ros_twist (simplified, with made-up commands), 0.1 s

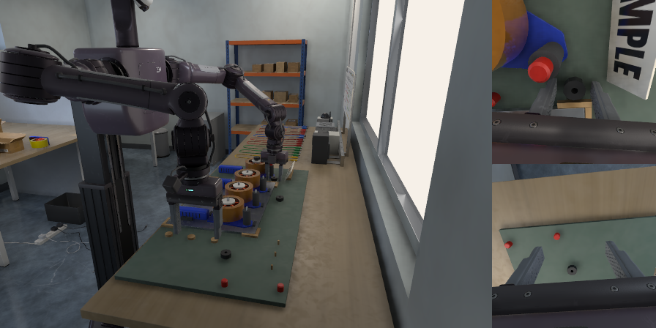R 441 -423 179, 0 0 -100, -100 0 0, 84. L 501 313 28, 0 0 -100, 99 -14 0, 46. Base. Camera 698 -1017 551, -22 92 -32, 97 23 -1

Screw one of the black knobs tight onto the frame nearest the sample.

right_twist: {linear: {x: 0.000, y: 0.000, z: 0.000}, angular: {x: 0.00, y: 0.00, z: 0.00}}
right_gripper: {position: 0.084}
left_twist: {linear: {x: 0.000, y: 0.000, z: 0.000}, angular: {x: 0.00, y: 0.00, z: 0.00}}
left_gripper: {position: 0.046}
cmd_vel: {linear: {x: 0.000, y: 0.000}, angular: {z: 0.00}}
